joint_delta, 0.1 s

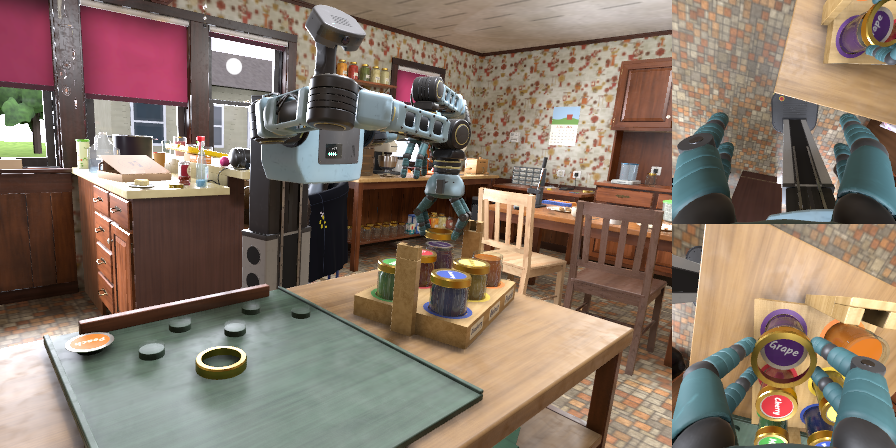R joints 98 27 -101 98 -84 81 -118, 460 -64 140, 0 0 -100, 99 13 0, 54, tips 19 -36 131, 19 35 131, -19 36 131, -19 -36 131. L joints 104 43 -81 129 -70 98 -2, 320 103 258, 0 0 -100, 0 -100 0, 112, tips 19 66 131, 19 -66 131, -19 -66 131, -19 66 131. Torso joints 743. Base. Camera 835 -1031 340, -56 81 -19, 81 58 5

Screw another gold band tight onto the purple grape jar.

R500513499519489486507485t500514498i500477495m500475495r500523496 B500500500
